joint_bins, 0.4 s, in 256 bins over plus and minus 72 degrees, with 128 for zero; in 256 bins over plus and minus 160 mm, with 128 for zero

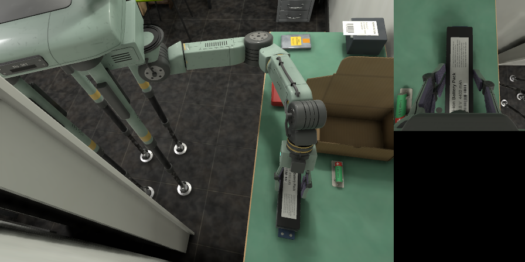R joints -1 86 73 94 -94 -82 17, 579 -475 48, -14 -42 -90, -95 32 0, 59. Torso joints 584. Base. Camera 405 -679 813, -8 50 -86, 98 -12 -17

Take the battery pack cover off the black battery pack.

142 134 126 104 126 125 137 106 127 128 128 128
